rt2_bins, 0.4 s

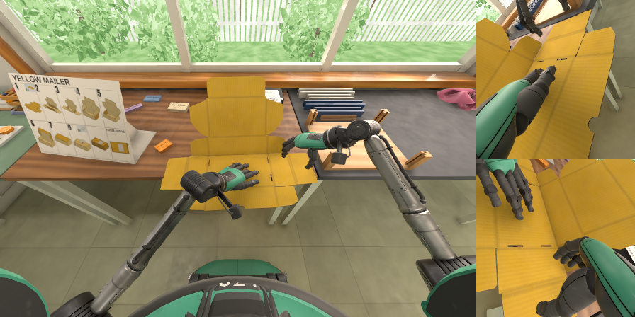R 478 -214 842, 2 3 -100, 59 80 3, 75, tips 15 2 125, 21 92 125, 4 92 125, -12 92 122, -28 95 107. L 383 0 784, 5 -5 -100, -74 67 -7, 19, tips 55 -104 74, 27 -143 97, 6 -132 120, -18 -145 97, -40 -123 85. Base. Head 0 45. Camera 131 -1 1299, 61 0 -79, -1 -100 0

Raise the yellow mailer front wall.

0 135 200 116 124 130 194 63 128 128 127 128 126 128 128 125 128 128 128 128 128 128 128 53 145 124 103 110 109 181 128 128 128 128 128 128 126 107 113 128 128 128 128 128 128 128 128 128 128 128
